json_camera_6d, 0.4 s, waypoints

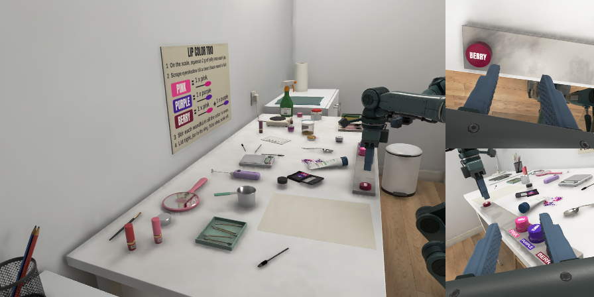R 686 -114 1287, -80 24 -54, -59 -21 78, 46. L 463 48 972, 5 94 33, 49 -31 82, 47. Base. Camera 458, -5 -95 -32
{"right": {"position": [0.686, -0.114, 1.287], "rotation": [-0.068, -0.948, -0.312, -0.590, -0.214, 0.778], "gripper": 0.046}, "left": {"position": [0.463, 0.048, 0.972], "rotation": [-0.873, -0.116, 0.474, 0.485, -0.310, 0.818], "gripper": 0.047}, "base": [0.000, 0.000, 0.000]}

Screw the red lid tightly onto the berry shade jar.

{"right": {"position": [0.686, -0.114, 1.287], "rotation": [-0.068, -0.947, -0.312, -0.590, -0.214, 0.778], "gripper": 0.046}, "left": {"position": [0.443, 0.074, 0.925], "rotation": [-0.967, -0.038, 0.250, 0.249, -0.325, 0.912], "gripper": 0.047}, "base": [0.000, 0.000, 0.000]}
